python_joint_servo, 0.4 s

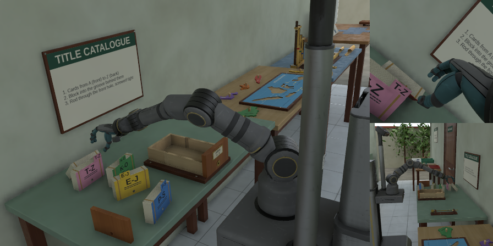R joints 151 -49 143 75 113 17 -84, 728 87 112, 45 14 -88, 89 2 45, 46, tips 11 10 104, 18 69 106, 3 69 106. Torso joints 500. Base. Camera -237 844 677, 55 -74 -39, -82 -57 -7
arm.servo_j([2.639, -0.857, 2.496, 1.316, 1.977, 0.303, -1.467])
arm.gripper.move(0.046)
arm.move_thumb(0.011, 0.010, 0.104)
arm.move_index(0.018, 0.069, 0.106)
arm.move_middle(0.003, 0.069, 0.106)
torso.move(0.500)
base.move(0.000, 0.000, 0.000)

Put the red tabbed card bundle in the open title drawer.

arm.servo_j([2.633, -0.870, 2.479, 1.324, 2.075, 0.326, -1.553])
arm.gripper.move(0.044)
arm.move_thumb(0.013, 0.011, 0.105)
arm.move_index(0.018, 0.068, 0.105)
arm.move_middle(0.004, 0.068, 0.105)
